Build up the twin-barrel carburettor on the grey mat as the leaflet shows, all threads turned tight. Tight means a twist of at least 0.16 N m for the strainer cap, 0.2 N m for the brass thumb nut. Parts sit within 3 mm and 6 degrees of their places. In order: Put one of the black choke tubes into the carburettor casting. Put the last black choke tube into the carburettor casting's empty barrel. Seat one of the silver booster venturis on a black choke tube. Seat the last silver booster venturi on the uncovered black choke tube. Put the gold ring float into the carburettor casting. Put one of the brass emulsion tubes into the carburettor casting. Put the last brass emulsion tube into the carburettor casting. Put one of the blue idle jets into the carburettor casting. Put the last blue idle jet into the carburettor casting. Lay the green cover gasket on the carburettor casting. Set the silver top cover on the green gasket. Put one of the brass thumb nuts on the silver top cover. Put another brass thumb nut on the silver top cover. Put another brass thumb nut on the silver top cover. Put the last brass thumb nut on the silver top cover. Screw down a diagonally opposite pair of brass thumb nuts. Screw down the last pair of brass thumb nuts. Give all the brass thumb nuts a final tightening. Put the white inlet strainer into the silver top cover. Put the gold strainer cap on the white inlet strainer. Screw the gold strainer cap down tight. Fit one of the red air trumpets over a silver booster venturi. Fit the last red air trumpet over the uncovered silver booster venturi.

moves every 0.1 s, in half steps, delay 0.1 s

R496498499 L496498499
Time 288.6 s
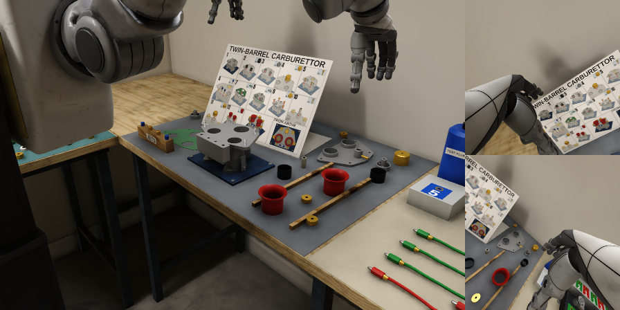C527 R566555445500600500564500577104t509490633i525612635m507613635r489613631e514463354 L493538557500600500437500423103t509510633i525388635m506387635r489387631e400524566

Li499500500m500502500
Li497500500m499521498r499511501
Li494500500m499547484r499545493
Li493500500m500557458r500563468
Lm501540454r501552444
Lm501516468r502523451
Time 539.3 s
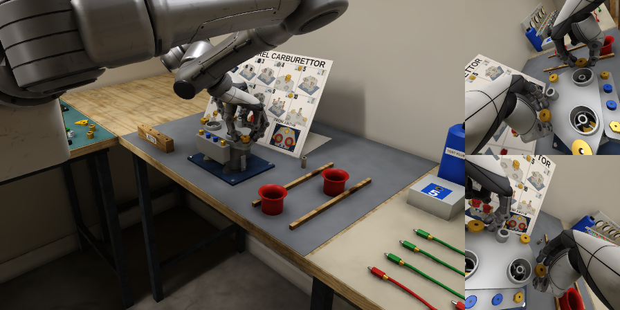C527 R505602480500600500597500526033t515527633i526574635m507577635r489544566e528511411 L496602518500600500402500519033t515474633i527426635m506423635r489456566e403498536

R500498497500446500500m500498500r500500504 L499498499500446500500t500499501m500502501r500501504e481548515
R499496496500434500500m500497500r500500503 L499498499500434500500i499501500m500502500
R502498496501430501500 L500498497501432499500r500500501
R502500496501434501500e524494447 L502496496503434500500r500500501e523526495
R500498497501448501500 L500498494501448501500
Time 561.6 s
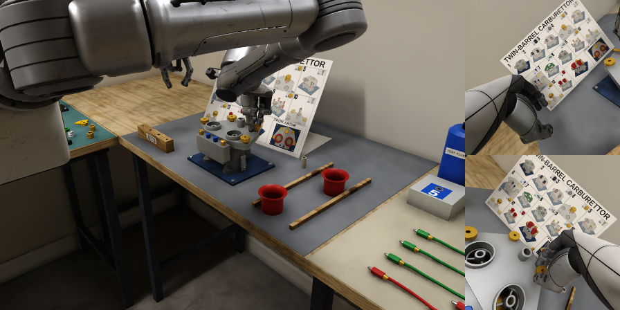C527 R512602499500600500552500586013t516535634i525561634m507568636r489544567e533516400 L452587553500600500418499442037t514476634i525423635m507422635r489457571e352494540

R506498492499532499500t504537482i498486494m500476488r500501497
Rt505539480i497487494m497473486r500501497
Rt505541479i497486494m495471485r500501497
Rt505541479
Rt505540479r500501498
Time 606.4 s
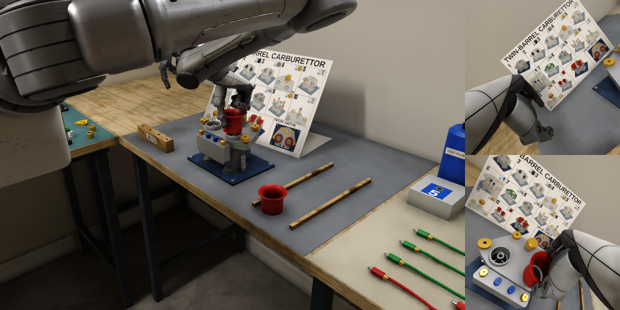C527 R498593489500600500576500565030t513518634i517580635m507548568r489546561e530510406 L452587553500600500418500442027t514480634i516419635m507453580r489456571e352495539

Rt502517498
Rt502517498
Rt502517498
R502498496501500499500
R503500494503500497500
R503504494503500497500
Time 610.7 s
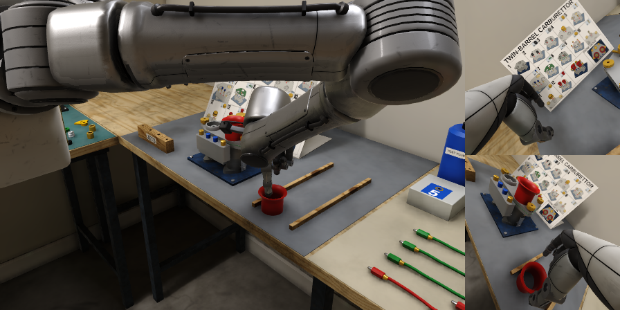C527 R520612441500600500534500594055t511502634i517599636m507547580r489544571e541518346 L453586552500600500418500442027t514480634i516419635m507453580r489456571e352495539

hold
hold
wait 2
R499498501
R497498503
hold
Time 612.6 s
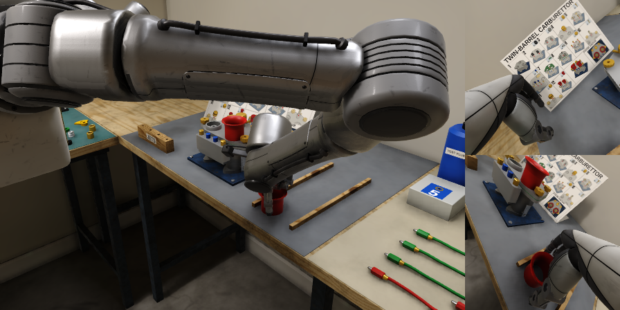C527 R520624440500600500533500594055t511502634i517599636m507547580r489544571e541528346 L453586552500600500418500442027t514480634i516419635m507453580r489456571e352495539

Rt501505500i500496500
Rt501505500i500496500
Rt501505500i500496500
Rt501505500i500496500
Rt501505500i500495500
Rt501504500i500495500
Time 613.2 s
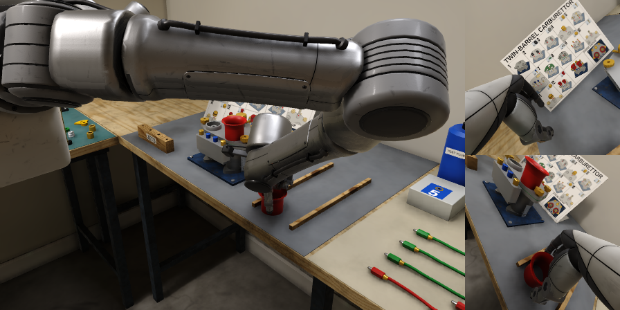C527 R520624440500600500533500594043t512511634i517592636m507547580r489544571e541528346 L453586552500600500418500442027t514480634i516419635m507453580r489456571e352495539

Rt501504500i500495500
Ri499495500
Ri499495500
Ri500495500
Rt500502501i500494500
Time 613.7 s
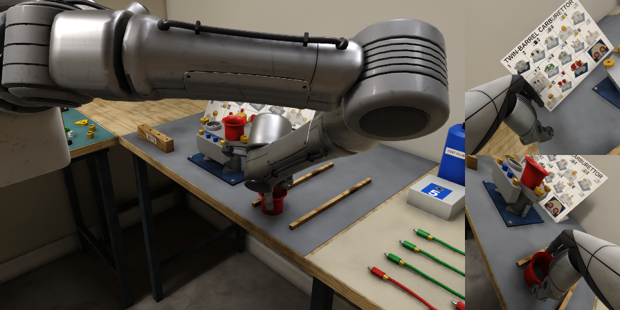C527 R520624440500600500533500594034t513516634i516584636m507547580r489544571e541528346 L453586552500600500418500442027t514480634i516419635m507453580r489456571e352495539

Ri500494500
Rt500502500i501497500
Rt500510498i501491498m500500498r500500498
Rt501517498i502485497m500500496r500500497
Rt501517497i502483496r500500497
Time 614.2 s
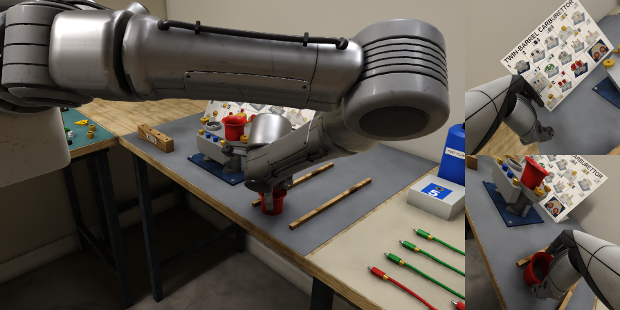C527 R520624440500600500533500594030t513517634i516580635m507547579r489544570e541528346 L453586552500600500418500442027t514480634i516419635m507453580r489456571e352495539

R499494499t501517497i502482496m500500497r500500497
R497470500t501517497m500500497r500500497
R494444506t501516498m500500497r500500497e504450507 L499498499
R487420518t501516498m500500497r500500497
R480408531t501516498m500500497r500501497
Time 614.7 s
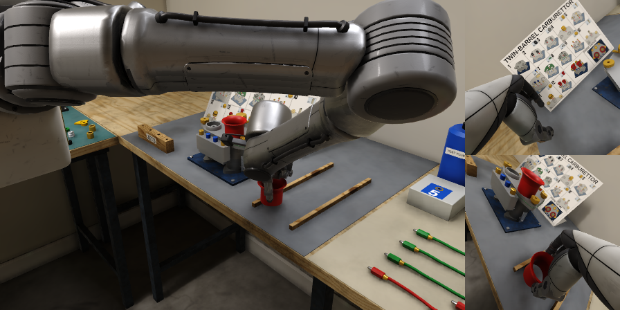C527 R520616442500600501533499594029t513518633i517580635m507547573r489544565e541523346 L453586552500600500418500442027t514480634i516419635m507453580r489456571e352495539

R474408545t501516498m500500497r500501497
R466414554t501516498m500500497e499434559
R460420563t501517498m500501497r500501498
R459428567t501517498
R456434573t501517498m500501499r500501499
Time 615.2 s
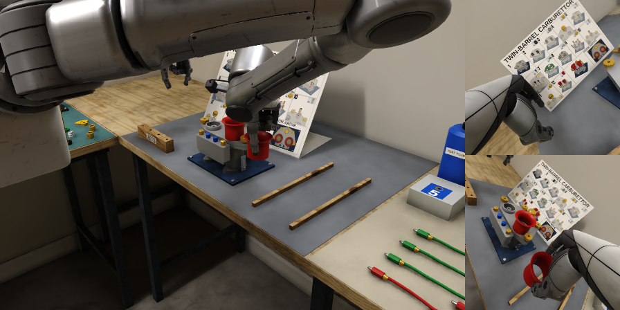C527 R513595454500600501533500594029t513518634i517580635m507547569r489545561e541506358 L453587552500600500418500442027t514480634i516419635m507453580r489456571e352495539

R454438577t501516498r500501499e482452589
R452446580t501516498e477456594
R450454584t501517498e474464594
R449466585t501517498e470476598
R447474587t501517498e464482598
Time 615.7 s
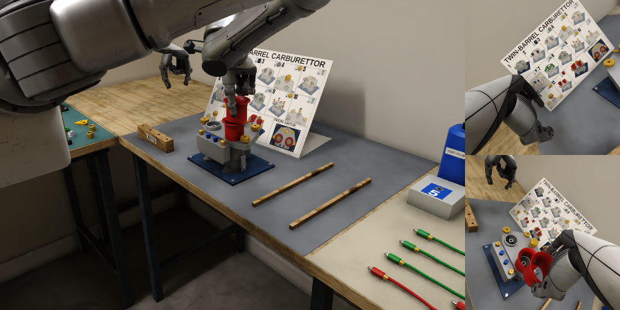C527 R499579478500600500533500594030t513518634i517580635m507548568r489546560e535494382 L452587553500600500418500442027t514480634i516419635m507453580r489456571e352495539

R446490588t501517498
R447506587t501517498
R454530577501500499500t501517498
R463552563t501517497
R478562538t501517497e483556552
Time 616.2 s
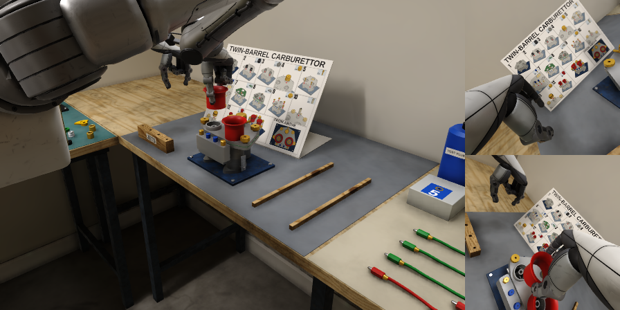C527 R486580500500600499533501594030t513518634i517580635m507548568r489546560e525495408 L452587553500600500418500442027t514480634i516419635m507453580r489456571e352495539

R491560514t501517498e495550527
R497540500t501516498
R500518494t501516498
R500504497t501517498
R500500497t501517498
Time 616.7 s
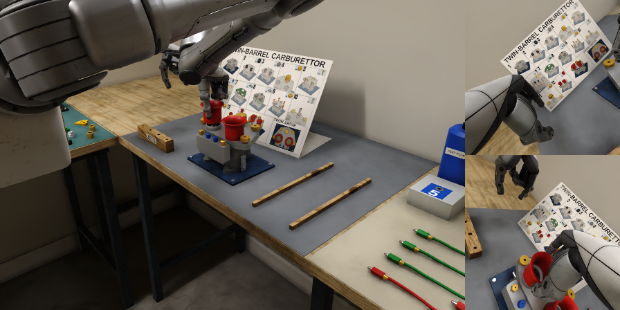C527 R483593506500600500533500594030t513518634i517580635m507548568r489546560e523505416 L453586552500600500418500442027t514480634i516419635m507453580r489456571e352495539

Rt501517498
Rt501517498
Rt502517498
Rt502517497
R500498494t502517497
Rt502517498
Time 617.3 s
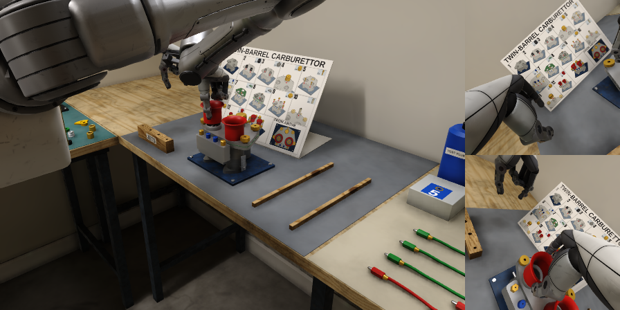C527 R483593506500600500533500594030t513518634i517580635m507548568r489546560e523505416 L452587553500600500418500442027t514480634i516419635m507453580r489456571e352495539

Rt502516498
Rt502516498
Rt502517498
Rt502517498
R502498496t502517498
R502498496501500499500t502517498
R502502496t502517498
R500506497t502517498
R500508497t502517498
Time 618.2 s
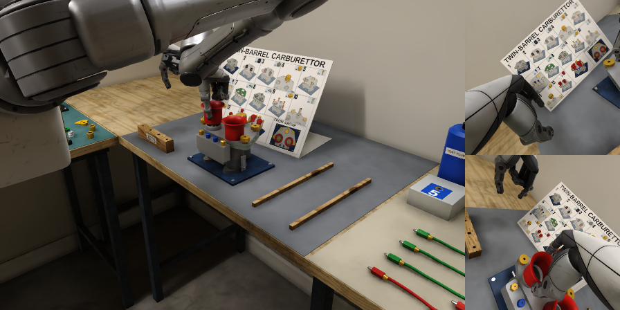C527 R484593505501600501533499594030t513518634i517580635m507548568r489546560e524506415 L452587553500600500418500442027t514480634i516419635m507453580r489456571e352495539

R499508496t502517498
R499508496t502517498
R500512497t502517498
R500512497t502517498
hold
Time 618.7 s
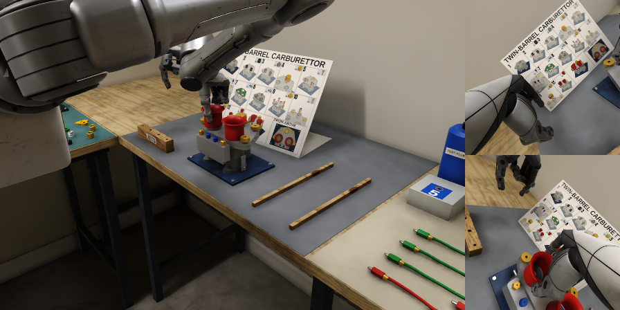C527 R484597505501600501533499594030t513518634i517580635m507548568r489546560e524509416 L452587553500600500418500442027t514480634i516419635m507453580r489456571e352495539

hold
hold
Rt501508499i501491499
Rt500499500i500499500
Ri500501500
hold
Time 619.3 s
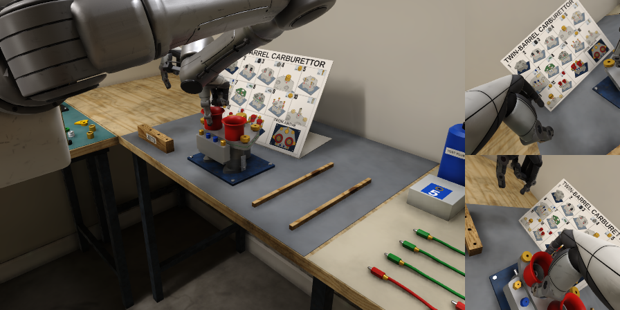C527 R484597505501600501533499594031t513517634i517581635m507548568r489546560e524510416 L452587553500600500418500442027t514480634i516419635m507453580r489456571e352495539

Rt500499500
Ri500501500
Rt499495500i500505500m500500501r500500501
R500494497t499492500i500511500m500499506r500498505
R500470497t498490500i500512500r500497507
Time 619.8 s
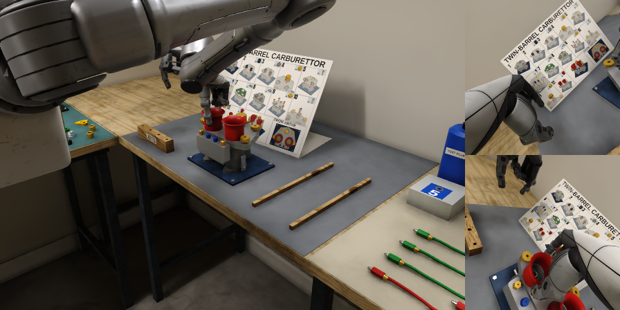C527 R484597505501600501533499594038t512513634i517586635m507548568r489546561e524510416 L452587553500600500418500442027t514480634i516419635m507453580r489456571e352495539

R503446494t499490500i500511500m500500507r500497507e499456490
R512442483500504500500i500507500m500500506r500499506e505450479
R526452469500508500500t500497500m500500505e512462469
R549468450500512500500m500500503e525474448
R569480434500514500500r500500501e536480427
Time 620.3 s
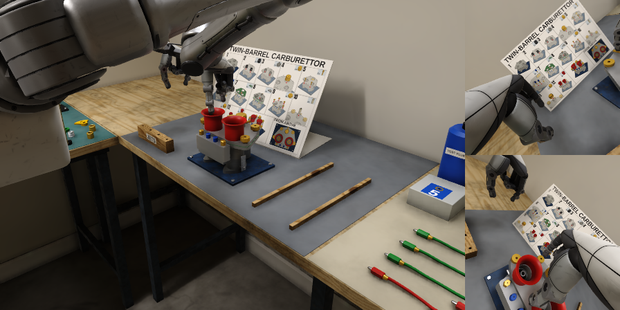C527 R488585501501600501537499593055t511502634i516599635m507547579r489543570e525500411 L452586553500600500418500442027t514480634i516419635m507453580r489456571e352495539

R578490423500516500500m500500501e536490422
R578494423499516501500e533492419
R577496424499516501500e529494417
R577498424500516500500e524496416
R575500422499516499500
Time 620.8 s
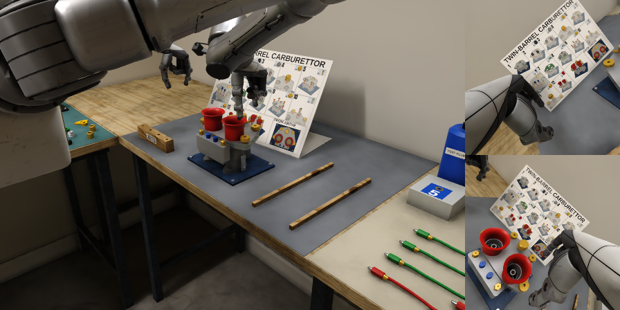C527 R509583481500600501550499586055t511502634i516599635m507547580r489543571e534497389 L453587553500600500418500442027t514480634i516419635m507453580r489456571e352495539

R575502422497516500500
R578502423499516501500
R578502423499516501500e506498420
R575504425500516500500e500494428
R571504429500516500500e499500432
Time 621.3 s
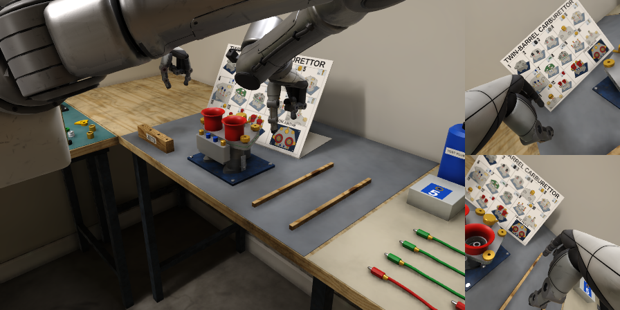C527 R530584461500600501563500578055t511502634i516599635m507547580r489543571e539497364 L453586552500600500418500442027t514480634i516419635m507453580r489456571e352495539

R555508445499512499500
R536512463499508499500
R516510482
R504502493
hold
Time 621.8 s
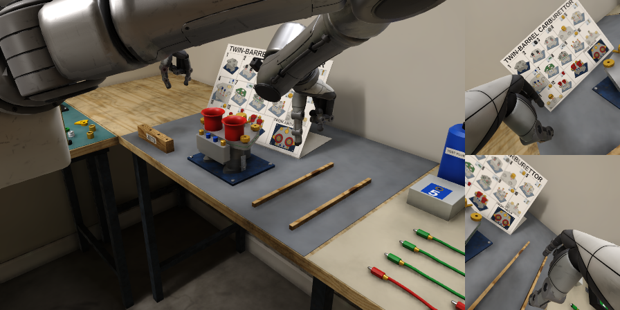C527 R541587450500600500569500573055t511502634i516599635m507547580r489543571e538498351 L453586552500600500418500442027t514480634i516419635m507453580r489456571e352495539

hold
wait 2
R497498500
R496498501
hold
hold
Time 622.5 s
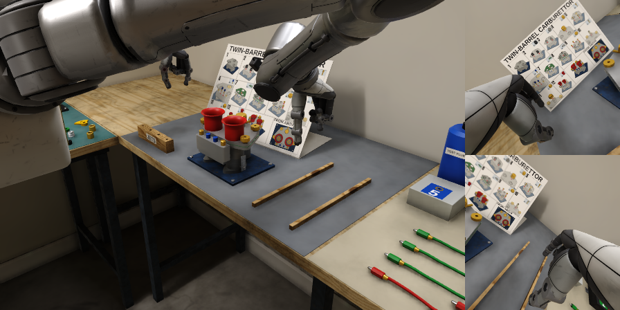C527 R540587450500600500569500573055t511502634i516599635m507547580r489543571e538498352 L453586552500600500418500442027t514480634i516419635m507453580r489456571e352495539

hold
hold
hold
hold
hold
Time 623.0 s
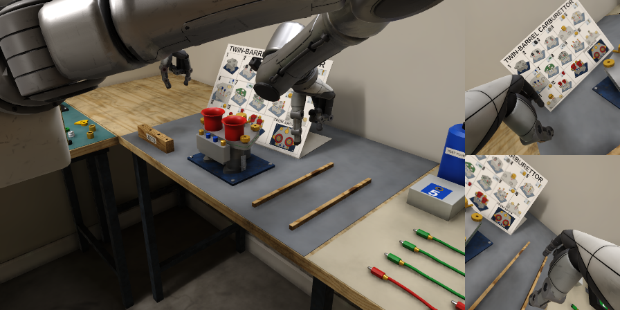C527 R540587450500600500569500573055t511502634i516599635m507547580r489543571e538498352 L453586552500600500418500442027t514480634i516419635m507453580r489456571e352495539

hold
hold
hold
hold
hold
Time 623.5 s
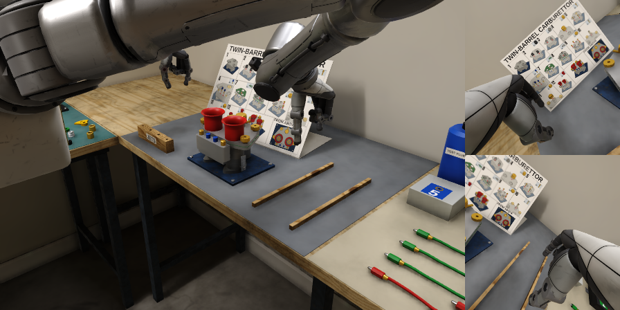C527 R540587450500600500569500573055t511502634i516599635m507547580r489543571e538498352 L453586552500600500418500442027t514480634i516419635m507453580r489456571e352495539

done
